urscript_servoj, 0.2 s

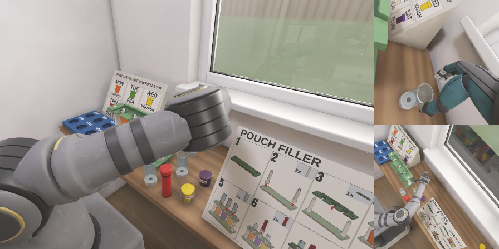R joints 41 73 69 82 -61 36 -13, 606 89 128, 0 0 -100, 73 68 0, 58, tips 13 4 104, 18 74 105, 3 75 105. Torso joints 549. Base. Camera 59 -275 532, 70 51 -51, 61 -79 4
servoj([0.7075, 1.2734, 1.2092, 1.4304, -1.0727, 0.6325, -0.2189])
rq_move(71)
set_thumb([0.013, 0.004, 0.104])
set_index([0.018, 0.074, 0.105])
set_middle([0.003, 0.075, 0.105])
set_torso([0.549])
set_base([0.000, 0.000, 0.0000])

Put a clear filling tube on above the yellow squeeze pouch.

servoj([0.7079, 1.2734, 1.2081, 1.4300, -1.0729, 0.6324, -0.2191])
rq_move(72)
set_middle([0.003, 0.074, 0.105])
set_base([0.000, 0.000, -0.0001])
